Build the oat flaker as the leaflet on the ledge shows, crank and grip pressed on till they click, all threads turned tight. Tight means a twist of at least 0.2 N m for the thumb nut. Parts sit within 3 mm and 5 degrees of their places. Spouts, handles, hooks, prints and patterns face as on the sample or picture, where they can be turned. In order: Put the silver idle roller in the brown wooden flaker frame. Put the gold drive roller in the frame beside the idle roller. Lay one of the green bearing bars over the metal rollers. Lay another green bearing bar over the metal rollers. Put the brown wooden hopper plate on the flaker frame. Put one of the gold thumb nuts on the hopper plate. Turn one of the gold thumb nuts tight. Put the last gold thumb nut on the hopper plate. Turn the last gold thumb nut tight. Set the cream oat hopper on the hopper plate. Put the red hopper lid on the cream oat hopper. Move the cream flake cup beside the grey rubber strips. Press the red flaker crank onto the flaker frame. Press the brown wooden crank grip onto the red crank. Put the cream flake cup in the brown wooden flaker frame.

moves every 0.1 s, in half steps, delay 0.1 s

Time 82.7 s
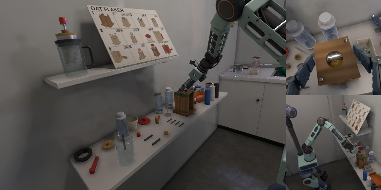C519 R563576485457576549573498568103e575476379

hold
hold
R508486490
R518470481
R523460475
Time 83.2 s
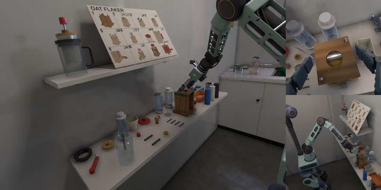C519 R564575484457576549573498568106e576475378

R521462469498500499496
R509472450498498499500
R496482428500496500477
R479502412502496501500e531464437
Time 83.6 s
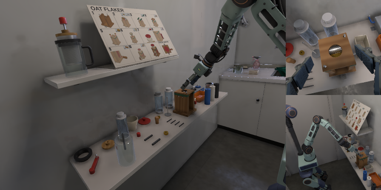C519 R568568476457576548573498568102e582467370

R464522406500496500472
R450534409500496500500
R446540412500494500485
R446544414498494499500e493498469
